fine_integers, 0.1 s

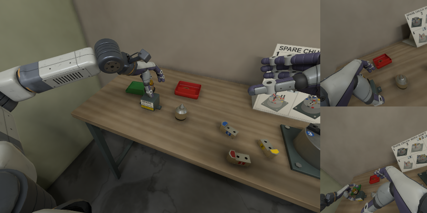R 421 -43 1183, 21 89 -42, 98 -22 1, 96, tips 15 -12 123, 21 106 124, 4 106 125, -13 107 122, -28 104 102. L 548 245 996, 15 -34 -93, -99 -2 -15, 80, tips 15 1 124, 24 -94 125, 7 -94 125, -10 -40 66, -21 -39 60. Camera 125 35 1319, 67 31 -68, 42 -91 0
42052,-4298,118335,-17126,-13791,-11108,9600,1492,-1201,12307,2112,10563,12425,394,10632,12533,-1256,10667,12163,-2815,10435,10224,54848,24475,99592,20838,-20977,5324,8007,1513,98,12442,2418,-9400,12532,654,-9417,12501,-983,-3989,6581,-2113,-3873,5976

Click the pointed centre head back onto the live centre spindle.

42075,-4322,118326,-17133,-13786,-11112,9600,1492,-1200,12307,2112,10562,12425,393,10631,12533,-1256,10666,12164,-2816,10434,10224,53625,21782,98013,22074,-17911,7361,7997,1520,96,12444,2414,-9422,12529,649,-9439,12502,-987,-3987,6565,-2085,-3865,5983
